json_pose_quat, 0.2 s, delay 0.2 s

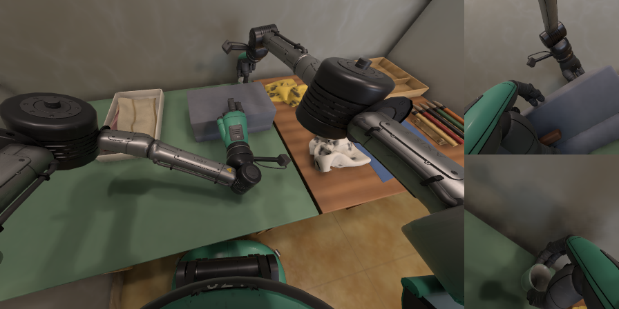R 791 -99 41, 0 0 -100, 99 16 0, 38, tips 15 19 124, 23 71 125, 6 72 125, -10 40 60, -21 40 54. L 533 -45 68, 79 3 -62, -61 -11 -78, 78, tips 15 0 125, 24 -93 126, 6 -94 126, -10 -40 66, -21 -39 60. Base. Head -4 44. Camera 180 -6 425, 53 -5 -84, -7 -100 2
{"right": {"position": [0.791, -0.099, 0.041], "rotation": [0.000, 0.648, 0.762, 0.003], "gripper": 0.038, "thumb": [0.015, 0.019, 0.124], "index": [0.023, 0.071, 0.125], "middle": [0.006, 0.072, 0.125], "ring": [-0.010, 0.040, 0.060], "little": [-0.021, 0.040, 0.054]}, "left": {"position": [0.533, -0.045, 0.068], "rotation": [0.304, -0.673, 0.596, -0.315], "gripper": 0.078, "thumb": [0.015, 0.000, 0.125], "index": [0.024, -0.093, 0.126], "middle": [0.006, -0.094, 0.126], "ring": [-0.010, -0.040, 0.066], "little": [-0.021, -0.039, 0.060]}, "base": [0.000, 0.000, 0.000], "head": [-0.069, 0.768]}

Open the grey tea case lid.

{"right": {"position": [0.792, -0.099, 0.054], "rotation": [0.000, 0.648, 0.762, 0.002], "gripper": 0.023, "thumb": [0.016, 0.026, 0.124], "index": [0.024, 0.067, 0.125], "middle": [0.006, 0.068, 0.124], "ring": [-0.010, 0.041, 0.058], "little": [-0.021, 0.040, 0.052]}, "left": {"index": [0.024, -0.094, 0.126]}, "head": [-0.066, 0.768]}
